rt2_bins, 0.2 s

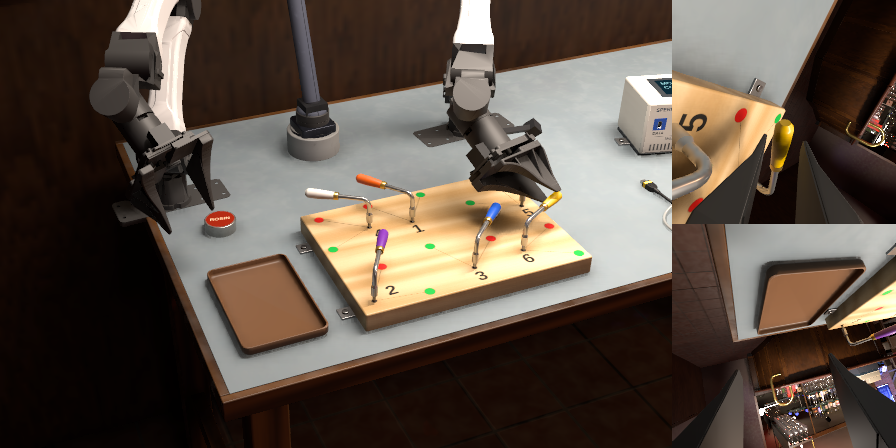R 296 -332 116, 75 29 -60, -29 95 10, 75. L 444 214 92, 81 21 -54, 50 23 84, 30. Camera 1459 -621 877, -76 35 -55, 42 91 -1

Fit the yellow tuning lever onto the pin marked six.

0 128 128 128 128 128 128 0 128 127 128 128 128 128 152
